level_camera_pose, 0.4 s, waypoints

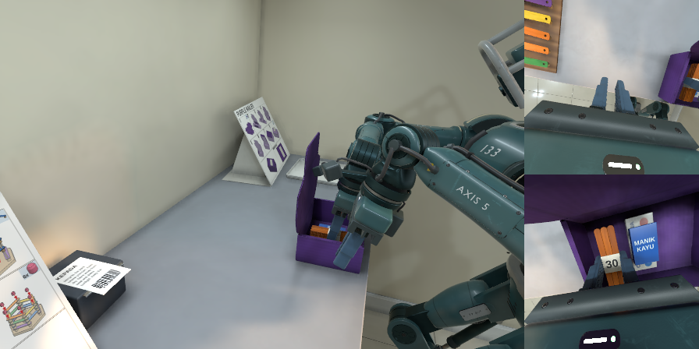R 194 415 740, -19 98 7, 30 0 95, 28. L 150 319 491, -30 95 11, 33 0 94, 15. Base. Camera 480, 2 35 94, 100 -5 0
R548604435481598507530500595028 L538580373470595511533500594015 B500500500

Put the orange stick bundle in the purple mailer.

R547614435481598507530499595020
